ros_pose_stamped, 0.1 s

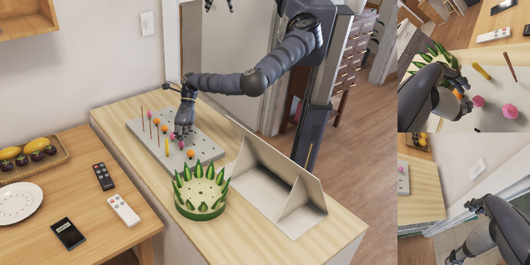R 402 -181 455, 0 0 -100, 100 0 0, 96, tips 15 -12 123, 21 106 124, 4 106 125, -13 107 122, -28 104 102. L 538 385 115, 0 0 -100, -17 -99 0, 20, tips 15 -29 124, 24 -64 125, 7 -64 125, -9 -40 66, -21 -39 59. Base. Camera 412 1485 959, 4 -80 -60, -100 -6 2
right_pose: {position: {x: 0.4025, y: -0.1814, z: 0.4551}, orientation: {x: -0.707, y: -0.707, z: 0.000, w: 0.000}}
right_gripper: {position: 0.0960}
right_thumb: {thumb_x: 0.0149, thumb_y: -0.0120, thumb_z: 0.1231}
right_index: {index_x: 0.0211, index_y: 0.1057, index_z: 0.1242}
right_middle: {middle_x: 0.0039, middle_y: 0.1062, middle_z: 0.1253}
right_ring: {ring_x: -0.0125, ring_y: 0.1067, ring_z: 0.1216}
right_little: {little_x: -0.0282, little_y: 0.1044, little_z: 0.1022}
left_pose: {position: {x: 0.5379, y: 0.3847, z: 0.1150}, orientation: {x: -0.996, y: 0.085, z: 0.001, w: 0.002}}
left_gripper: {position: 0.0200}
left_thumb: {thumb_x: 0.0148, thumb_y: -0.0293, thumb_z: 0.1240}
left_index: {index_x: 0.0241, index_y: -0.0644, index_z: 0.1253}
left_middle: {middle_x: 0.0067, middle_y: -0.0642, middle_z: 0.1254}
left_ring: {ring_x: -0.0095, ring_y: -0.0401, ring_z: 0.0657}
left_little: {little_x: -0.0210, little_y: -0.0393, little_z: 0.0594}
base: {forward: 0.0000, left: 0.0000, turn_left: 0.000}

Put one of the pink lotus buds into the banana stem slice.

right_pose: {position: {x: 0.4021, y: -0.1807, z: 0.4553}, orientation: {x: -0.707, y: -0.707, z: 0.000, w: 0.000}}
left_pose: {position: {x: 0.5378, y: 0.3835, z: 0.1096}, orientation: {x: -0.996, y: 0.086, z: 0.001, w: 0.000}}
left_gripper: {position: 0.0203}
left_thumb: {thumb_x: 0.0147, thumb_y: -0.0294, thumb_z: 0.1239}
left_index: {index_x: 0.0242, index_y: -0.0642, index_z: 0.1257}
left_middle: {middle_x: 0.0066, middle_y: -0.0643, middle_z: 0.1254}
left_ring: {ring_x: -0.0095, ring_y: -0.0401, ring_z: 0.0652}
left_little: {little_x: -0.0207, little_y: -0.0393, little_z: 0.0591}
